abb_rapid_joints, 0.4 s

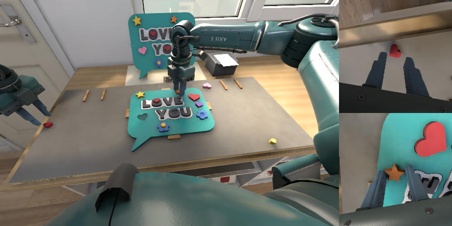R joints 99 36 -102 86 -82 84 -56, 520 -185 41, 0 0 -100, -97 -26 0, 32. L joints 100 54 -99 94 -84 89 -82, 488 295 61, 0 0 -100, 85 -52 0, 28. Torso joints 264. Base. Head -16 48. Camera 105 -22 390, 64 -19 -74, -28 -96 0
T_ROB_R: MoveAbsJ [98.9,36.4,-101.5,86.4,-82.4,84.5,-55.9], vmax, fine, tool0;
T_ROB_R: g_MoveTo 32.3;
T_ROB_L: MoveAbsJ [100.5,54.4,-99.0,94.4,-84.0,89.0,-82.1], vmax, fine, tool0;
T_ROB_L: g_MoveTo 28.4;
Set_torso [264.2];
Set_base [0.0,0.0,0.0];
Set_head [-16.4,47.9];

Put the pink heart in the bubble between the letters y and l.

T_ROB_R: MoveAbsJ [101.7,40.1,-102.2,85.9,-80.8,86.2,-59.8], vmax, fine, tool0;
T_ROB_R: g_MoveTo 39.3;
Set_base [-0.1,0.0,0.0];
